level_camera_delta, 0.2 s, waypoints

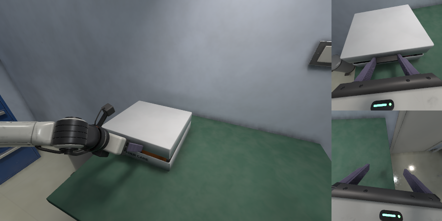R 529 352 150, 28 88 37, 79 1 -61, 128. L -138 407 404, 27 74 61, 92 0 -40, 80. Base. Head 22 32. Camera 503, 0 53 85, 100 0 0

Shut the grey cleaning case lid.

R500500500 L500513500498500501495 B500500500 E499500
